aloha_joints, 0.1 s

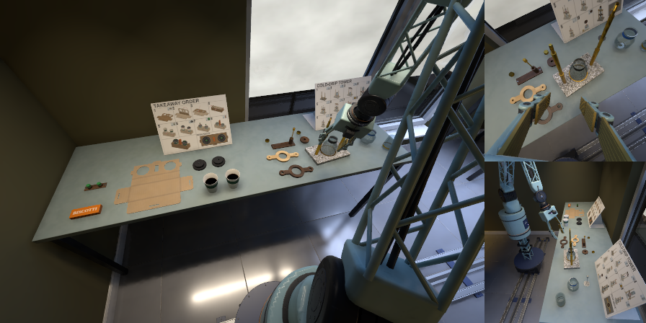R joints 38 35 128 -73 -9 -106, 618 -392 205, 36 -9 -93, -58 -80 -14, 80. Torso joints 220. Base. Camera 56 191 847, 64 -16 -75, -24 -97 0
[0.657, 0.609, 2.231, -1.270, -0.153, -1.855, 0.45, 0.220, 0.000, 0.000, 0.000]

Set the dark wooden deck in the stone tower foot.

[0.570, 0.598, 2.246, -1.262, -0.019, -1.648, 0.48, 0.220, 0.000, 0.000, 0.000]
